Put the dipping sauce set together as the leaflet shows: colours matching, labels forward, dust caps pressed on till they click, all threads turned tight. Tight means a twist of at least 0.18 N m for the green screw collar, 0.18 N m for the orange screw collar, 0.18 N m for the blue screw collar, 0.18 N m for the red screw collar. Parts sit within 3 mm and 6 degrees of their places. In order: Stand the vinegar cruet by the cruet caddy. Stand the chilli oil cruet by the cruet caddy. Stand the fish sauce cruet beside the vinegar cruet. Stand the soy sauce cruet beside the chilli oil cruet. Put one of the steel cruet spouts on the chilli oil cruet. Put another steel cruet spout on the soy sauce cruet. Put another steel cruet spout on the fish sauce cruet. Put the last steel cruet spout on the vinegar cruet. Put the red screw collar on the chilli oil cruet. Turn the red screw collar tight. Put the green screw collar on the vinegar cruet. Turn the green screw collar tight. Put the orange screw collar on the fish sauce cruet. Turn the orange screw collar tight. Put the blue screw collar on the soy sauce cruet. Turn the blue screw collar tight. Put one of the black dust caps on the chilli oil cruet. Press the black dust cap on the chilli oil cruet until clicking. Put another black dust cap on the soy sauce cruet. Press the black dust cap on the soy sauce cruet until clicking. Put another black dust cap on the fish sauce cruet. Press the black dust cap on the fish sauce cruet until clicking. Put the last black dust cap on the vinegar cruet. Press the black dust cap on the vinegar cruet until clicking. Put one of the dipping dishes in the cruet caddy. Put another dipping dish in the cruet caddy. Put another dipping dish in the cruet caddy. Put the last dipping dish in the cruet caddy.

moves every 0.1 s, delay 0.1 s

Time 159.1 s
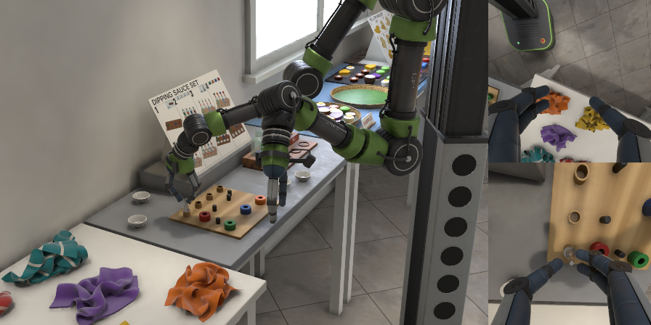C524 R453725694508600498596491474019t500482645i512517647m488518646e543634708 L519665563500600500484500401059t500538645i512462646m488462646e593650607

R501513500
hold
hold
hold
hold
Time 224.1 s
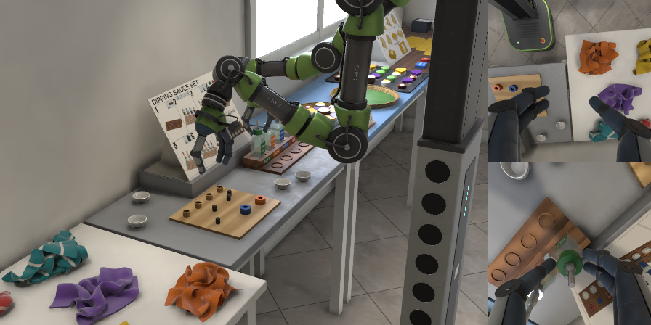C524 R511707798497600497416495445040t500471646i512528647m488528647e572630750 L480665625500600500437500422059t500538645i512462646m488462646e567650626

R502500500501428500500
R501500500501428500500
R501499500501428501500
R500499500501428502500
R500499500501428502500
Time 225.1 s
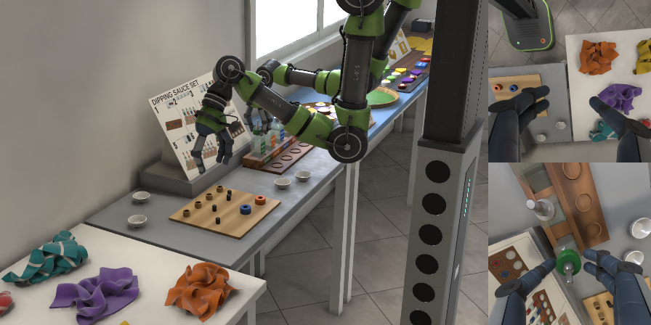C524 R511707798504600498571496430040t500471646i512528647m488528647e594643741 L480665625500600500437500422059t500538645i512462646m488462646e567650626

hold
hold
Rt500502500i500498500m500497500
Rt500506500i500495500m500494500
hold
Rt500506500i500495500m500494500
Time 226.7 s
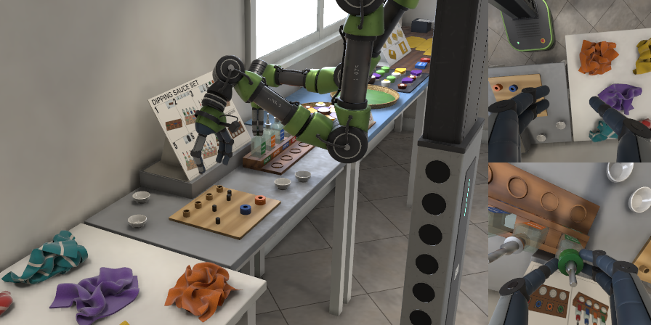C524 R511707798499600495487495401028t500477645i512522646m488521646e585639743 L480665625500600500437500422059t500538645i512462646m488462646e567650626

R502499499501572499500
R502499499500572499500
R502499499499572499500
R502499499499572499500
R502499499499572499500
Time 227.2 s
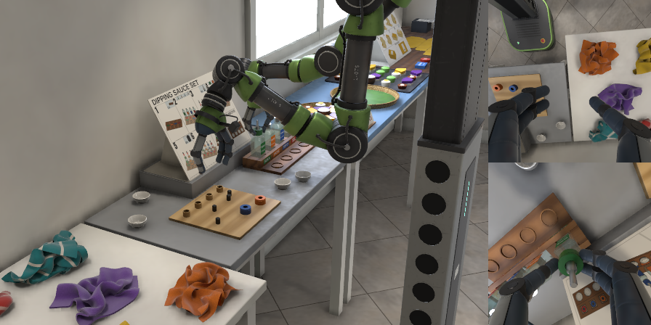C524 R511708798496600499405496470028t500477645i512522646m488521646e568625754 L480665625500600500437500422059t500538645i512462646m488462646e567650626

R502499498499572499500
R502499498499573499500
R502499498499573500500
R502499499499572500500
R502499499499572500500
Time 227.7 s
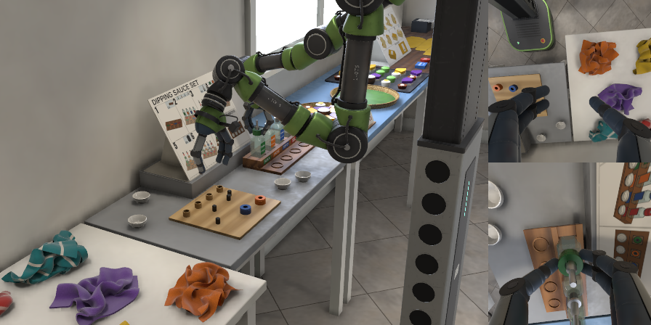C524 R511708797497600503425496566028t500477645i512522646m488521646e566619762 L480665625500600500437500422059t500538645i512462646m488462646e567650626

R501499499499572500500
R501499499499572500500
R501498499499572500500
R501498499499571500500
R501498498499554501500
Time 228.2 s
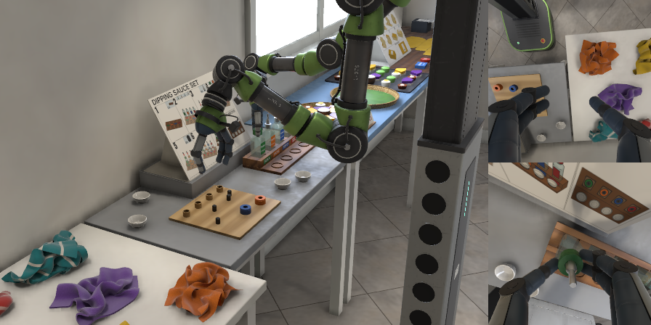C524 R511708797502600504518496598028t500477645i512522646m488521646e579631759 L480665625500600500437500422059t500538645i512462646m488462646e567650626

hold
R501498498500512501500
R501499499
hold
hold
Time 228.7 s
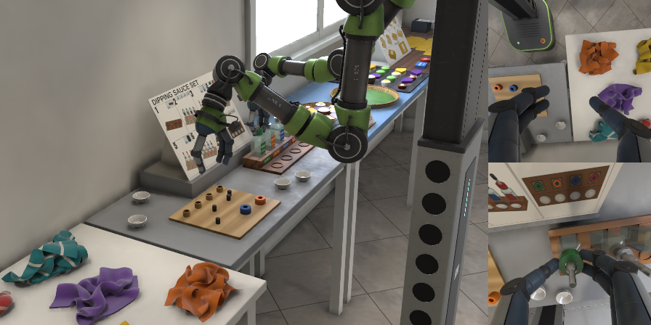C524 R511708797502600502552497585027t500478645i512522646m488522646e584634756 L480665625500600500437500422059t500538645i512462646m488462646e567650626

Rt500506498i500495499m500494499
R501499499500496500500t500501500i500499500m500499500
R501499499500477500500t500499500i500501500m500501500
R501499499500459500500t500497500i500503500m500502500
R501499499500461500500t500496500i500504500m500504500
R501499499500476500500i500504500m500504500
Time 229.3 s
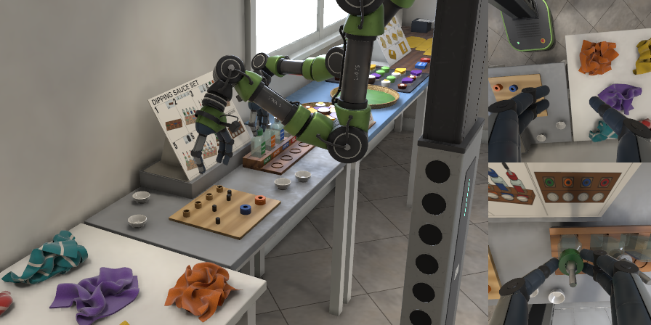C524 R511708797501600503534496594031t500476645i512524646m488523647e581632758 L481665625500600500437500422059t500538645i512462646m488462646e567650626

hold
Rt500498500i500501500
Rt500498500
Rm500501500
Rt500505500i500496500m500494500
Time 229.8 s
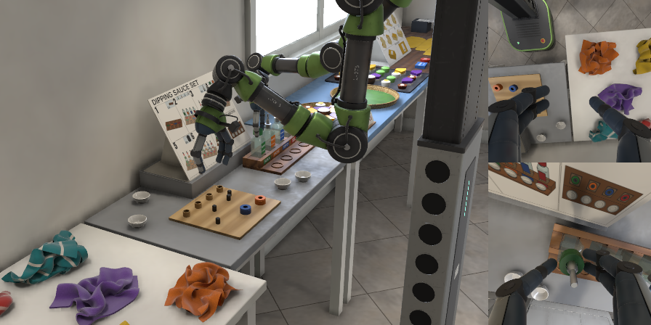C524 R511708797501600504514496599039t500472645i512527646m488527647e578629760 L481665625500600500437500422059t500538645i512462646m488462646e567650626

Rt500505500
R501499500500499500500t500505500i500496500
R501499499500500500500t500505500i500496500m500499500
Rt500499500i500495500
R501499499500500500500t500504498i500497499m500495498
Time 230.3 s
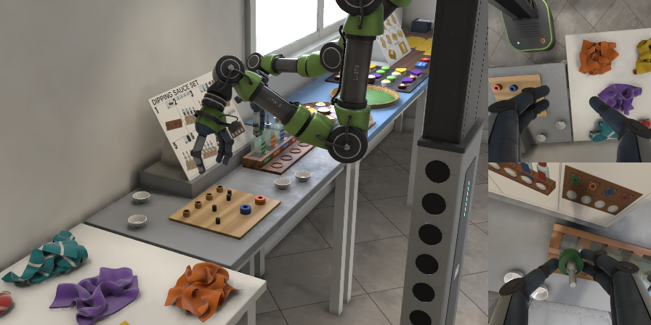C524 R511708797501600503514496599030t500476646i512524647m488524647e578629760 L480665625500600500437500422059t500538645i512462646m488462646e567650626

Rt500513495i500490497m500487496
Rt500518493i500488496m500486495
Rt500517494m500487496
Ri500488496
R501498499500509500500m500486496
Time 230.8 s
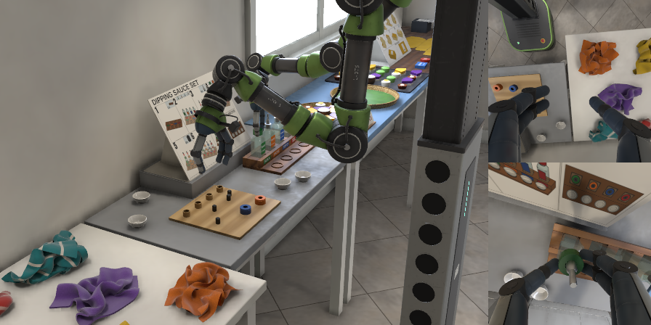C524 R511708797501600503514496599027t500478644i512523646m488522646e578629760 L480665625500600500437500422059t500538645i512462646m488462646e567650626

R501498499500525500500i500487496
R501498500500540500500t500517494
R501499499500548501500t500518493i500486495m500484495
R500499499500543501500t500520492i500484494m500483494
R501499499500528501500t500521491i500484494m500482493
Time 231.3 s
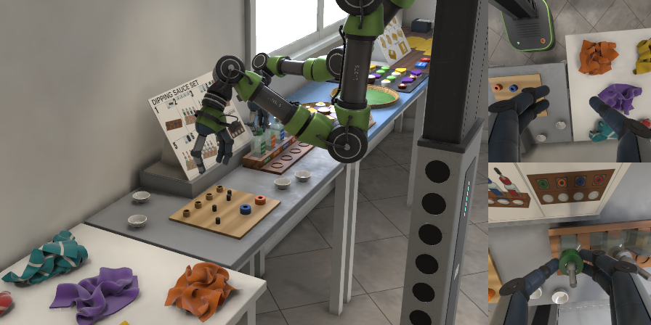C524 R511708797502600503553496585026t500478644i512521646m488521647e583633757 L480665625500600500437500422059t500538645i512462646m488462646e567650626

Rt500521492i500485495
Rm500481493
hold
hold
R501499499500515500500
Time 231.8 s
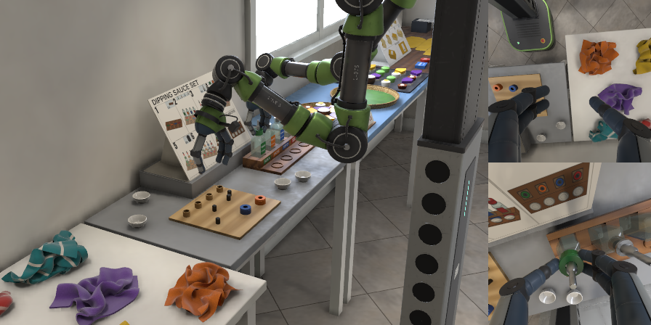C524 R510708797502600502566497575026t500479644i512521646m488522647e586636754 L480665625500600500437500422059t500538645i512462646m488462646e567650626

R501499499500527500500
R501499498500527500500
R502499498
R502499498500508500500
Ri500489496m500478492
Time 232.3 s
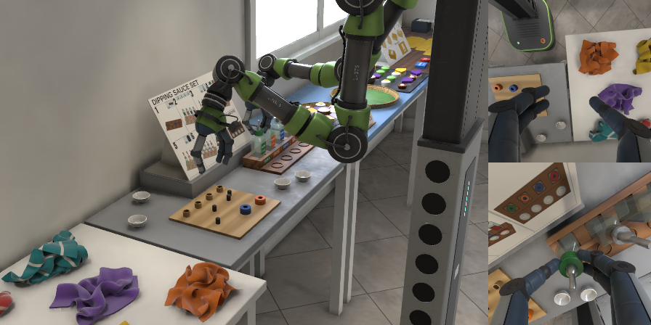C524 R510708797503600502583497556025t500479644i512518645m488523647e589638751 L480665625500600500437500422059t500538645i512462646m488462646e567650626

hold
hold
R502499499500515500500
R502499499500527500500
R502499499500527500500
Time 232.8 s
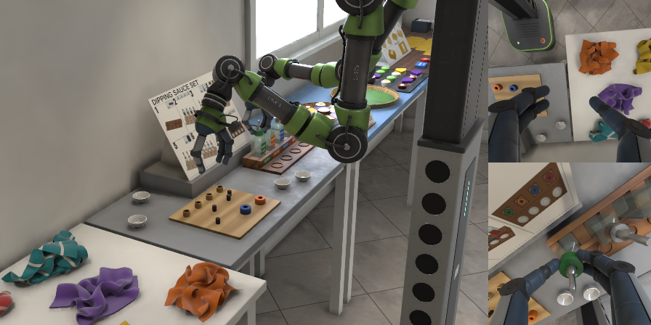C524 R510708798503600501590497544024t500479644i512517645m488524647e591640750 L480665625500600500437500422059t500538645i512462646m488462646e567650626

Rt500520492i500492497
hold
R501500498t500520492i500496499m500474490
hold
hold
Rt500510496i500498499m500486496
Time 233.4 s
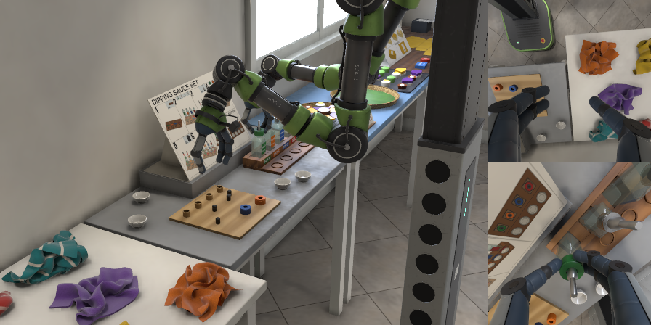C524 R510707798503600501595497531021t500481644i512513644m488525647e592641748 L480665625500600500437500422059t500538645i512462646m488462646e567650626

Rt500499500i500500499m500499500
Rt500498500i500501500m500501500
R502499498t500497500i500503500m500502500
R502493499t500497500i500504500m500503500
R501485499t500492501i500513502m500507500
R501472500t500488501i500518502
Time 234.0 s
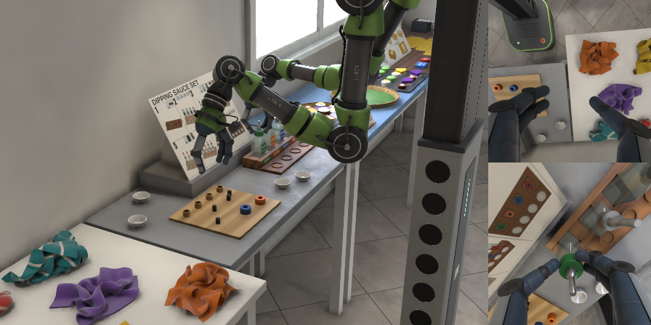C524 R511706797503600500595497531031t500475644i512519644m488529647e592641748 L480665625500600500437500422059t500538645i512462646m488462646e567650626

R501462499t500491501i500516502m500504499
R501456499501499500500i500508501
R501457497501496500500
R500470489500485500500
R500486480500472499500
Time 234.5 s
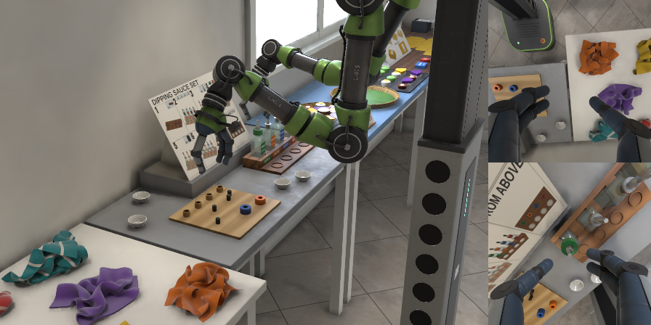C524 R511690796503600502593497536049t500467645i512533646m488533646e593641747 L480665625500600500437500422059t500538645i512462646m488462646e567650626

R501501468500455499500
R501508460500443499500
R501512453499434500500
R499513451499430501500
R494515452501432502500
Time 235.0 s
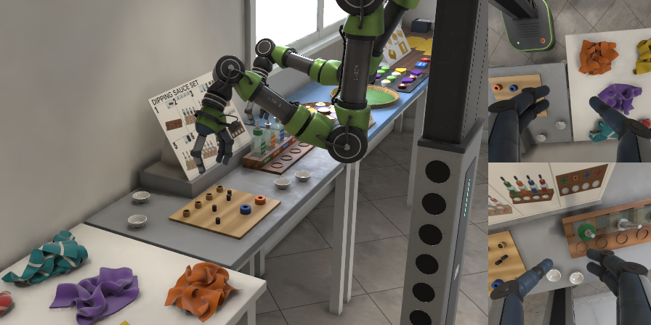C524 R511693781501600504541495591049t500467645i512533646m488533646e589640746 L480665625500600500437500422059t500538645i512462646m488462646e567650626

R488515457503436504500
R481517462507442507500
R476519465509444509500
R475522463511440509500
R478523459512435508500
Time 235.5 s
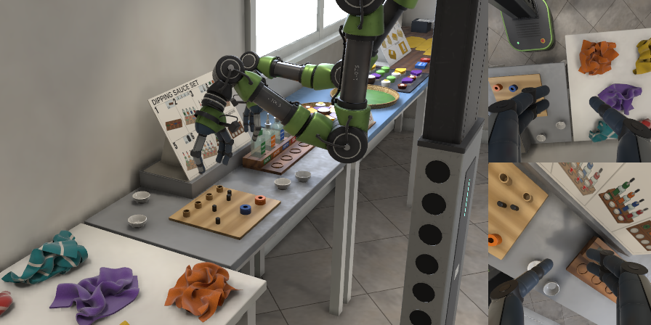C524 R503701765486599510458485590049t500466645i512533646m488533646e583639740 L480665625500600500437500422059t500538645i512462646m488462646e567650626

R485524454512431505500
R493524451511429501500
R504524448509428496500
R514524446507428491500
R524524445505430486500
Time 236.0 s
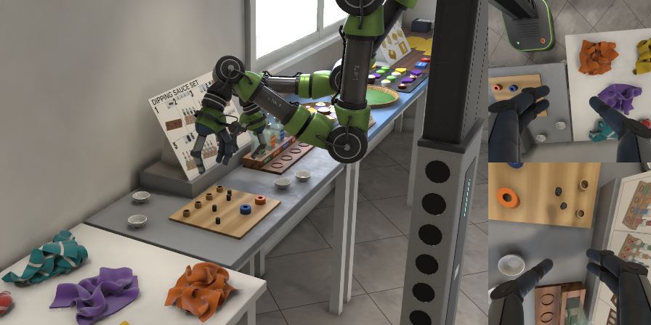C524 R501711745477597503403477510049t500466645i512533646m488533646e581639730 L480665625500600500437500422059t500538645i512462646m488462646e567650626

R530523446504432484500
R529524447504433485500
R525525449503434488500
R517526454503438492500
R509523461501445496500
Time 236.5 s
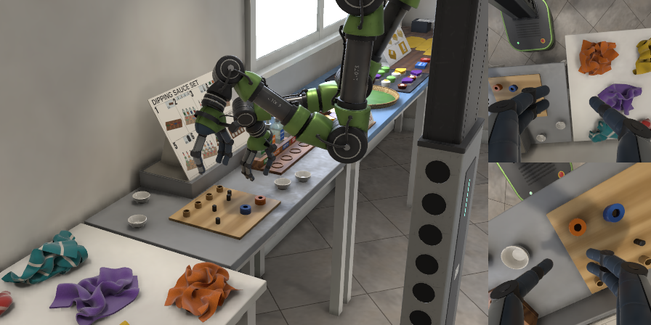C524 R512721723497600497435496425049t500466645i512533646m488533646e585642719 L480665624500600500437500422059t500538645i512462646m488462646e567650626

R504518471500458499500
R502512480500472500500
R501506490500485501500
hold
R501500499
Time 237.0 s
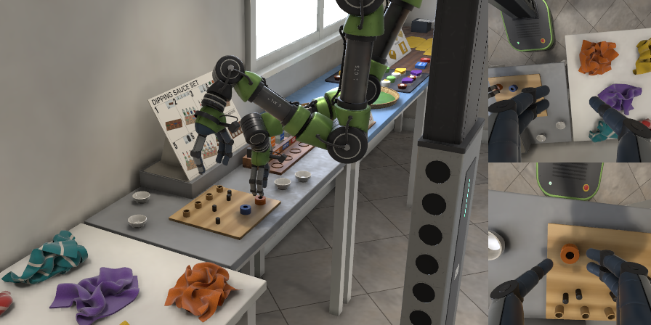C524 R513727715499600497470497405049t500466645i512533646m488533646e588643716 L480665625500600500437500422059t500538645i512462646m488462646e567650626

hold
hold
R500504501
R499509501
R499516501
R500521501
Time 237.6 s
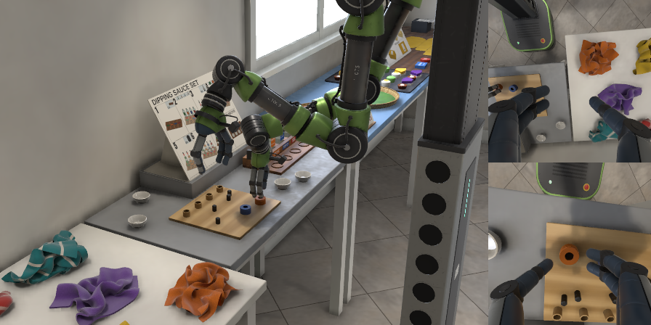C524 R512729715499600497470497405049t500466645i512533646m488533646e588642715 L480665624500600500437500422059t500538645i512462646m488462646e567650626

R501521501
R501517500
R501510500
hold
hold
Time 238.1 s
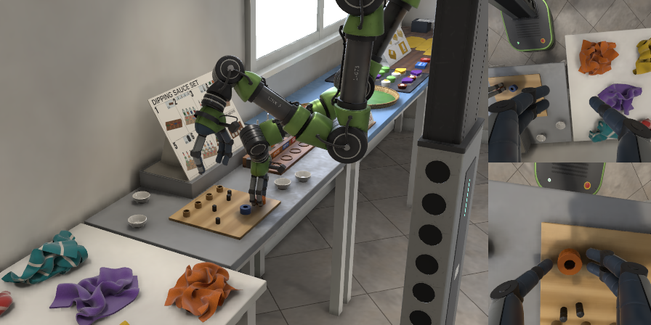C524 R512736715499600497470497405049t500466645i512533646m488533646e583640715 L480665625500600500437500422059t500538645i512462646m488462646e567650626

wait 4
R501500501
hold
hold
R501499501
hold
hold
Rt500505500i500496500m500495500
hold
Ri500496500
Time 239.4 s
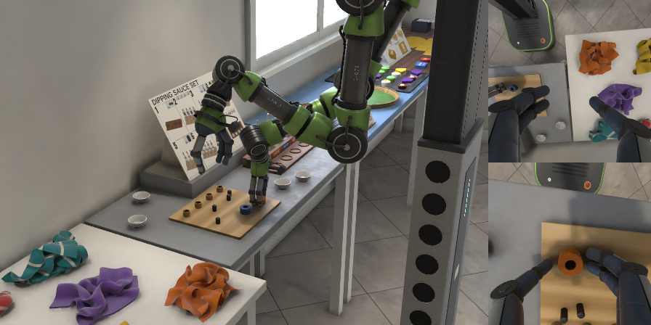C524 R512736715499600497470497405048t500467645i512532646m488532646e583640715 L480665625500600500437500422059t500538645i512462646m488462646e567650626

Rt500504500i500496500m500495500
Rt500504500i500496500m500496500
R501498500t500504500i500496500m500496500
R501493500t500504500i500496500m500496500
R502486501500499500500t500504500i500496500m500496500
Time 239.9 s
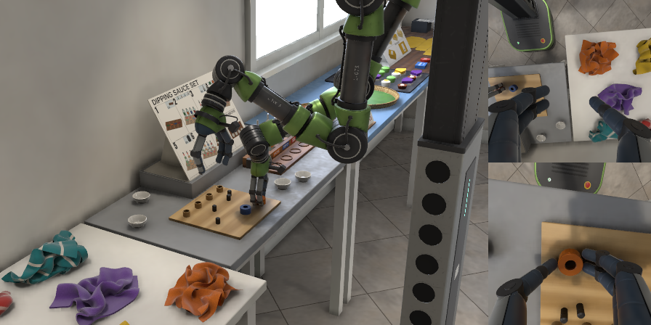C524 R512736715499600497470497405034t500474645i512526646m488525646e583640715 L480665625500600500437500422059t500538645i512462646m488462646e567650626

R502475505500498500500t500504500i500496500m500496500
R503466513500496500500t500501500i500501500m500500501
R504462530500492500500t500504498i500498499m500497499
R506462547500487500500t500508497i500495498m500494498
R508461563500483500500t500510497i500492498m500491497
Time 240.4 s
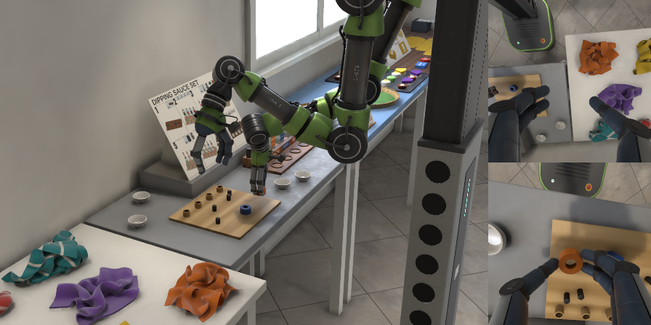C524 R512725721499600497476496403030t500477645i512524646m488523647e592644718 L480665624500600500437500422059t500538645i512462646m488462646e567650626

R509460572500480500500
R510459576500479500500i500492499
R510459578501478500500
R510460579501478501500i500492498
R510463580501477501500
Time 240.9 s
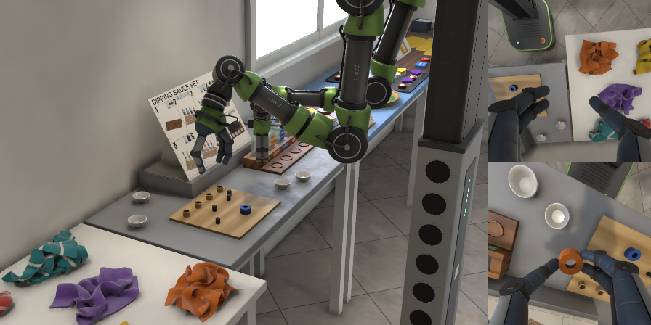C524 R514710747500600495501495400028t500478645i512524646m488522646e600647724 L480665625500600500437500422059t500538645i512462646m488462646e567650626

R510466581501477501500
R511469582501477500500
R510472583501477500500
R510474583501476500500
R510476582501477501500
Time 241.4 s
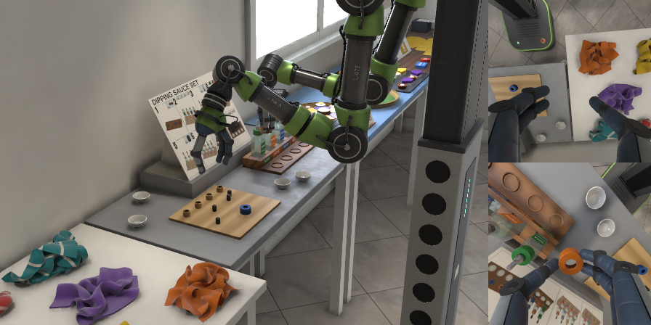C524 R517695784502600495536495407028t500478645i512523646m488522646e600646734 L480665625500600500437500422059t500538645i512462646m488462646e567650626

R510479578501478501500
R509485566501481501500
R508493552501485500500
R505503533501490500500
R503509517
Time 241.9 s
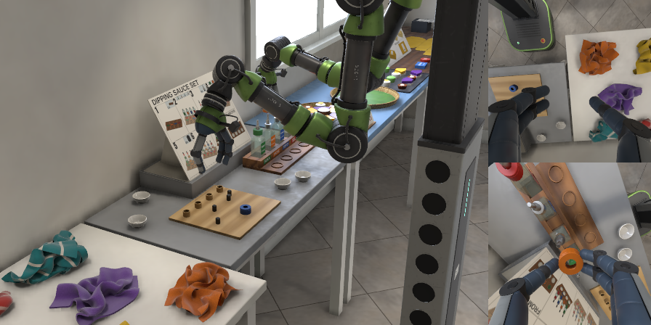C524 R520689811502600496559495420028t500478645i512523646m488522646e596643745 L480665625500600500437500422059t500538645i512462646m488462646e567650626

R502509506
R501505501
hold
hold
hold
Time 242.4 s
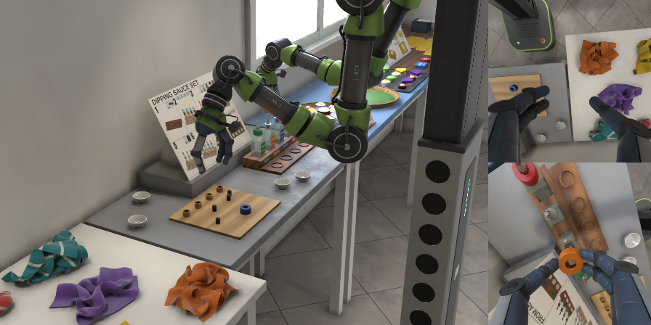C524 R520692815502600497563496422028t500478645i512523646m488522646e595642747 L480665625500600500437500422059t500538645i512462646m488462646e567650626

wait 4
R501499498
hold
hold
hold
R501498499
R500497498
R500500498
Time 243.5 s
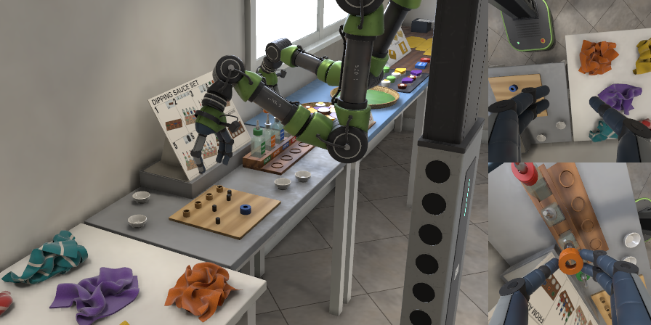C524 R520692815502600497563496422028t500478645i512523646m488522646e595642747 L480665625500600500437500422059t500538645i512462646m488462646e567650626

R500506498
R501516499
R501523499
R501527500
R501527500
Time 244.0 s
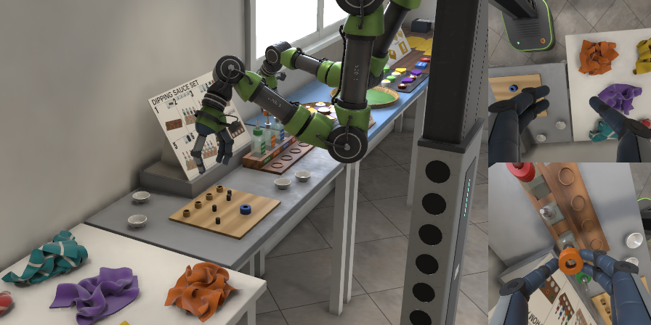C524 R520697815503600497563496422028t500478645i512523646m488522646e595642746 L480665625500600500437500422059t500538645i512462646m488462646e567650626

R501522499
R501517499
R501512499
R501509499
hold
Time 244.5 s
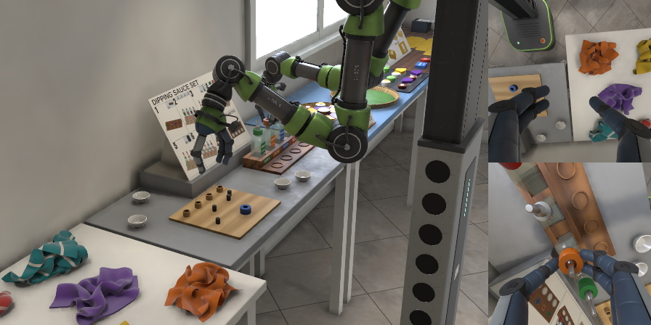C524 R520704815502600497563496422028t500478645i512523646m488522646e595642746 L480665625500600500437500422059t500538645i512462646m488462646e567650626

hold
R501505500
hold
hold
hold
